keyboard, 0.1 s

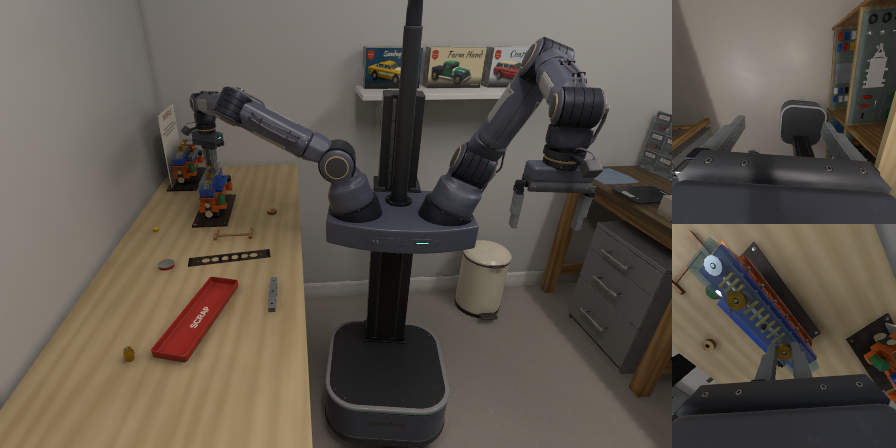R -460 524 1459, 0 100 0, -88 0 47, 20. L 417 375 722, 0 100 0, -100 0 7, 110. Base. Camera 697, 0 47 88, 100 -1 0

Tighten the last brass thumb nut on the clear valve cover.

R> e12 x5
